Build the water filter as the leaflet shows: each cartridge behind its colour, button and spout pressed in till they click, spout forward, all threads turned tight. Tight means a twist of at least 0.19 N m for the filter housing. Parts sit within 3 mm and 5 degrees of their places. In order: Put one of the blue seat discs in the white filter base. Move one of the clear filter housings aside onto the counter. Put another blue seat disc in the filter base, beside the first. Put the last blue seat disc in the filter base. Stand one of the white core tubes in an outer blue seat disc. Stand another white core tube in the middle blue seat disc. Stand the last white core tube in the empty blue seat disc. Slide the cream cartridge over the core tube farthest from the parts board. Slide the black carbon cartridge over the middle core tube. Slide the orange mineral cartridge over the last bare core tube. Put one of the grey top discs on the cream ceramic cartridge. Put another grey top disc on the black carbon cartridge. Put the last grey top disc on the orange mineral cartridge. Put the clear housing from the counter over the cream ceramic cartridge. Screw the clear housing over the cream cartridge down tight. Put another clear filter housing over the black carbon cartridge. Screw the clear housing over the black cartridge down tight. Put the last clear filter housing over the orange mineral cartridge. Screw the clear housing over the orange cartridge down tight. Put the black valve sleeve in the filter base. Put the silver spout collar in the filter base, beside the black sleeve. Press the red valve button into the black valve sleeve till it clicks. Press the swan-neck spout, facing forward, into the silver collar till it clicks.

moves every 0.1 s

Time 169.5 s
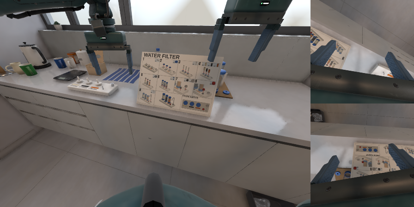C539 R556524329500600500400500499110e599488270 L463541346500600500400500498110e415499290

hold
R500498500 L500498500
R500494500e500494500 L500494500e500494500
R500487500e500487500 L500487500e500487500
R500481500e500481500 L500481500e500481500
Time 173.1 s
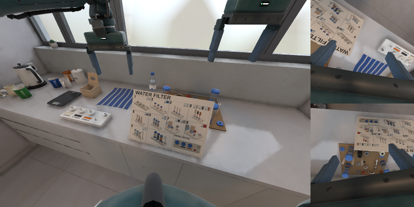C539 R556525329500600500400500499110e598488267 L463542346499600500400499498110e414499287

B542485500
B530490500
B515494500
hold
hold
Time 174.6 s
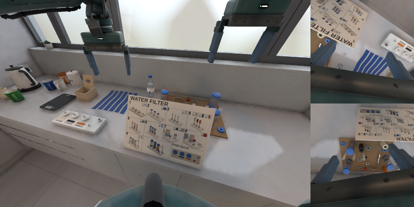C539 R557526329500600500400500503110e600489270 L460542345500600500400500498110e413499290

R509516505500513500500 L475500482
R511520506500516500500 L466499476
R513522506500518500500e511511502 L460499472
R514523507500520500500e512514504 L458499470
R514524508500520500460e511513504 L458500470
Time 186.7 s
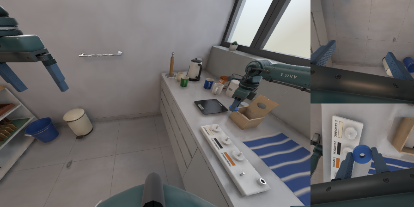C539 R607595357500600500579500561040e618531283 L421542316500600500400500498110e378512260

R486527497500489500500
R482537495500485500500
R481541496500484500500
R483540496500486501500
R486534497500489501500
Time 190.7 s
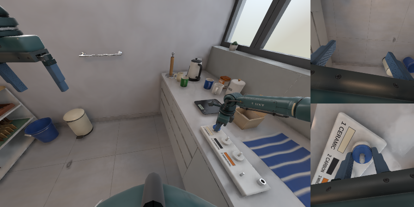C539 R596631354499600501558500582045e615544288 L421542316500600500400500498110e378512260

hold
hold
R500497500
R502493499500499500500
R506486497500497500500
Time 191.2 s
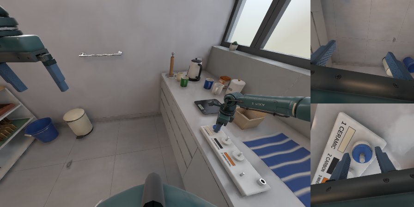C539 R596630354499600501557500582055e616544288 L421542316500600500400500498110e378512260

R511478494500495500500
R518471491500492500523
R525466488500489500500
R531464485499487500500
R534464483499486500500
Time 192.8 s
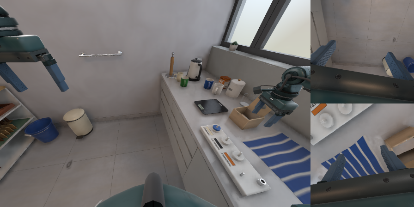C539 R628594338500600500513500599078e631536262 L421542316500600500400500498110e378512260

hold
B499500500
B493499500
B482498500
B468496500
B456494500
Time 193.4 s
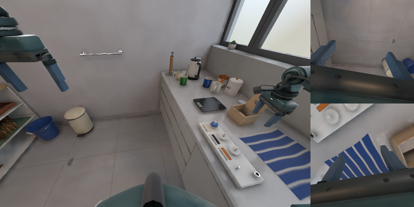C540 R628594337500600500513500599078e631536262 L421542316500600500400500499110e378512259

B446492500
B439492501
B435492501
B434492500
B436491500
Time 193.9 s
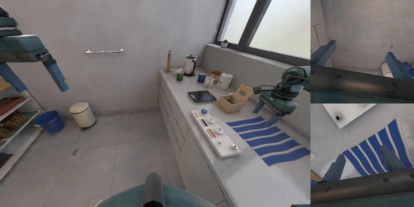C539 R628594338500600500513500599078e631536262 L421542316500600500400500498110e378512260

B441492500
B449493501
B459495500
B471496500
B485498500
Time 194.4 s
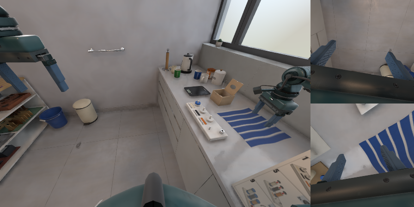C539 R628594338500600501513499599078e631536263 L421542316500600500400500498110e378512261

B493498497
B491495487
B480489472
B468482458
R502500497500500501500 B458477445
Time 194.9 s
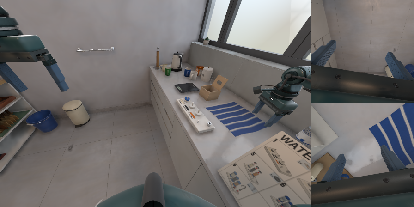C539 R628594337500600500513500599078e629536267 L421542316500600500400500499110e376512260

B450474435
B444472428
R500499499 B441471424
B442471424
B444472425
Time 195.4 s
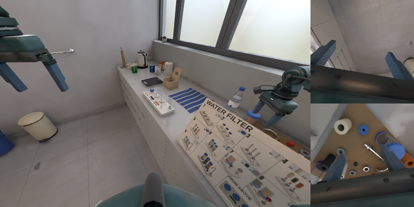C539 R628594338499600500513500599078e628536269 L420542316500600500400500498110e375512260

B448474432
B455477440
B463481451
B474486464
B485491479
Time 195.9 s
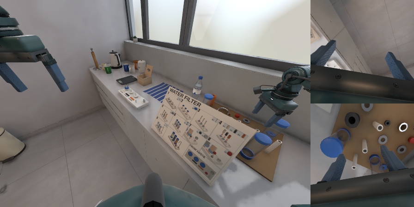C539 R627594338499600500513500599078e630536265 L420542316499600500400499498110e377512260

hold
hold
hold
hold
hold
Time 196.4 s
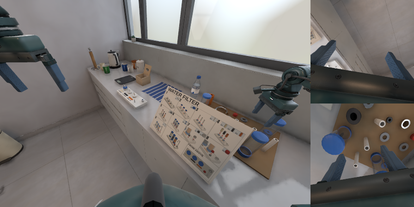C539 R628594338499600500513500599078e631536263 L421542316500600500400500499110e378512260

hold
hold
R504500501500498500500
R510499502500496500500
R520498503500493500500
R528497505500490500500
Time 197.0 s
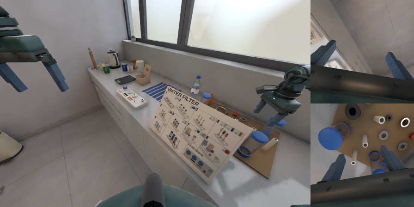C539 R632594338499600500508500600078e631536263 L421542316500600500400500498110e378512260

R538497507500486500500
R544497508500483499500
R546498508500483499500
R544499508500484499500
R537502507500486499500
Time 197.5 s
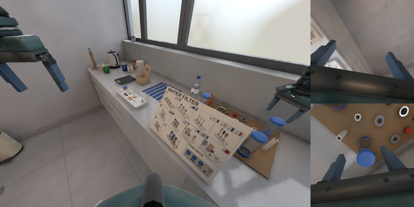C539 R653593342499600500480500598078e626536272 L421542316500600500400500498110e378512260

R528504506500489499500
R518506504500493499500
R509506502
hold
R501501500
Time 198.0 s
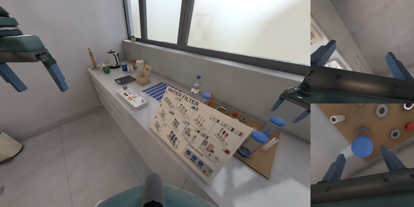C539 R662595344500600500470500595078e622539280 L421542316500600500400500498110e378512260

R501500500500500500500
hold
hold
R500503500
R500506500
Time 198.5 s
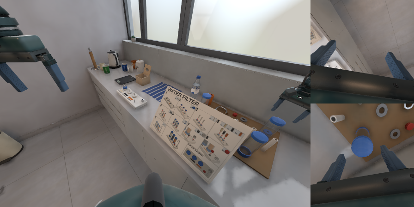C539 R662595344500600500470500595078e621539281 L421542316500600500400500498110e378512260

R500512500
R500517500
R500522500
R500523500
R500520500
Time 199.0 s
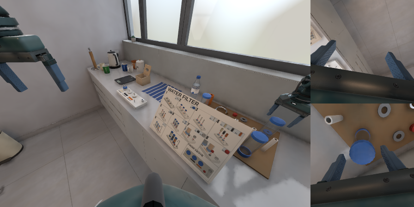C539 R662605344500600500470500595078e621543281 L421542316500600500400500499110e378512260

R500515500
R500509501
R500505501
R500502501
hold
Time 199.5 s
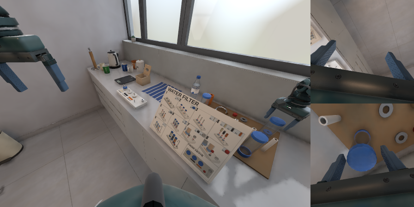C539 R662609344500600500470500595078e620545282 L421542316500600500400500498110e378512260

hold
R500500499500500500468
hold
hold
hold
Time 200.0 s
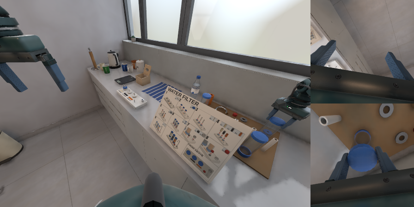C539 R662609344500600500470500595056e621545282 L421542316500600500400500498110e378512260

hold
hold
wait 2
R500495500
R501489498
R505483492
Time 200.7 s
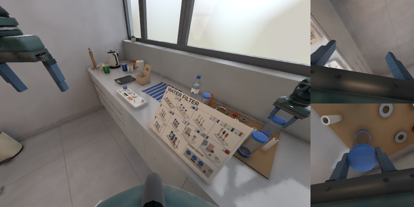C539 R662606343500600500470500595056e621544281 L421542316500600500400500498110e378512260

R509481484
R515484474
R520491465
R523501458
R524510457
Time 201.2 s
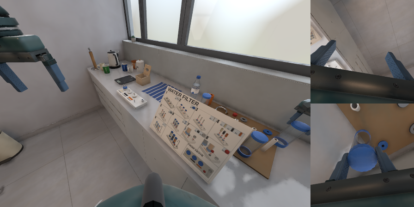C539 R671602327500600500470500595056e630541266 L421542316500600500400500499110e378512260

R522514462
R517515470
R511512480
R506508488
R503504495
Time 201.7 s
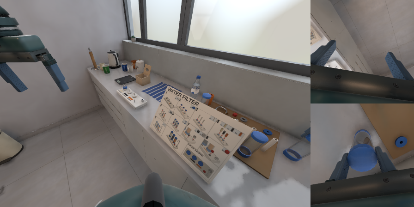C539 R678609315500600500470500595056e633543256 L421542316500600500400500498110e378512260

hold
hold
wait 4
R499499501
hold
hold
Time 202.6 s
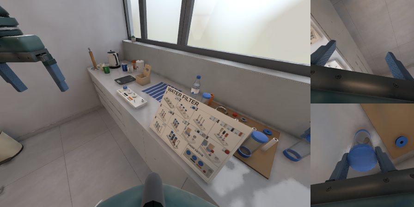C539 R678609315500600500470500595056e633544256 L421542316500600500400500498110e378512260

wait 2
R500500500
R500501500
R500503500
R501504500
R501505500
R500505500
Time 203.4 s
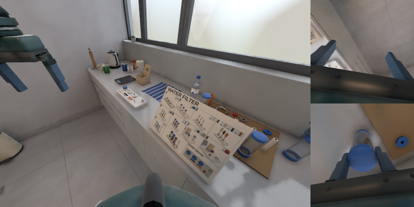C539 R678610316500600500470500595056e633544256 L421542316500600500400500498110e378512260

R499505500
R500503500
R500502500
R500500500
hold
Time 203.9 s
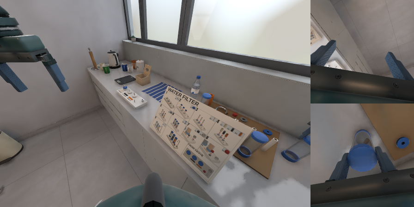C539 R678612316500600500470500595056e633544257 L421542316500600500400500498110e378512260

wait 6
R500501500
R500502500
R500503500
R500500500
hold
hold
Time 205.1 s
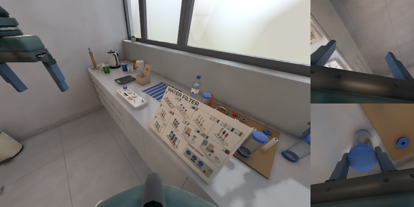C539 R678612316500600500470500595056e633544256 L421542316500600500400500499110e378512260

hold
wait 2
R500500500499500500515
hold
hold
R500500500
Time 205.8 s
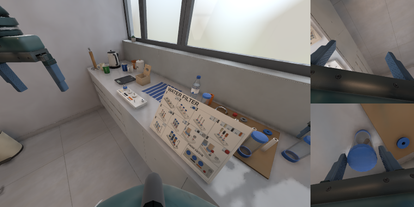C539 R678612315500600499470501595071e633544257 L421542316500600500400500498110e378512260

hold
R500494501
R500487501
R500474503501499499500
R500465507501498498491
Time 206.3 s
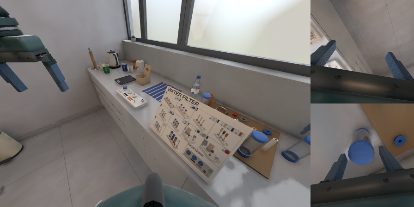C539 R678604316501600500469500595071e633543256 L421542316500600500400500498110e378512260

R500461515502497495500
R500466524503495491500
R500476533505493487500
R500488540506492485500
R501502541507491485500
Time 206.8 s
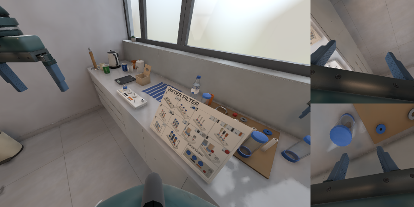C539 R678591332520598509459500591062e632539260 L421542316500600500400500498110e378512260

R501514540507491485500
R500527536507492487500
R499538533507493488500
R500547526506494490500
R500551521505495492500
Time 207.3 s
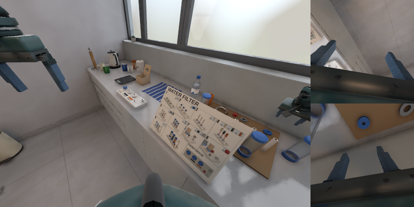C539 R678609349538590523448501585062e629544267 L421542316500600500400500499110e378512260

R500550514504497495500e492516516
R500545508503498497500e492515514
R501532504
R500520501
R500509500
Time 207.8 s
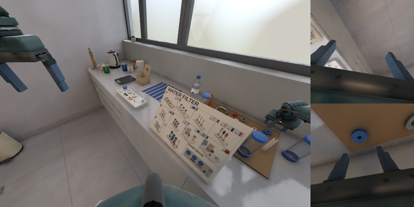C539 R678626352541587527446500584062e626551274 L421542316500600500400500498110e378512260

R500503499500500499500
hold
hold
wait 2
R501500500
hold
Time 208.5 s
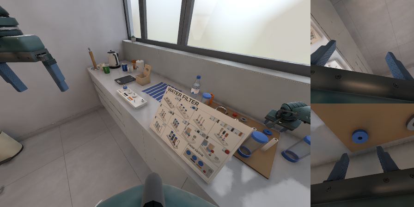C539 R678626352542587527446501584062e626551274 L421542316500600500400500498110e378512260

hold
hold
R501504500
R503509501
R504517502501500500500
R504523503
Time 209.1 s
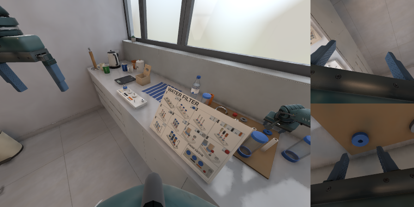C539 R680631352542587527446500584062e624554276 L421542316500600500400500499110e378512260

R503524502
R501522501
R501515500
R501508500
R500503500
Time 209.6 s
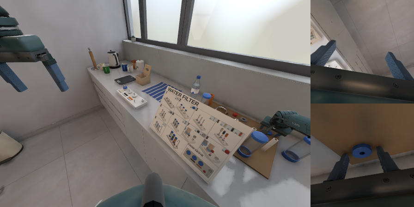C539 R680639353542587527446500584062e619561280 L421542316500600500400500498110e378512260

hold
hold
hold
R500500500500500500468
hold
hold
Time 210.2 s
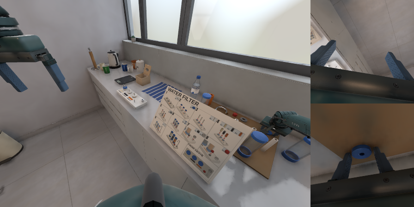C539 R680639353542587527446500584045e619562280 L421542316500600500400500498110e378512260

hold
hold
hold
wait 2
R500494501
R499486501
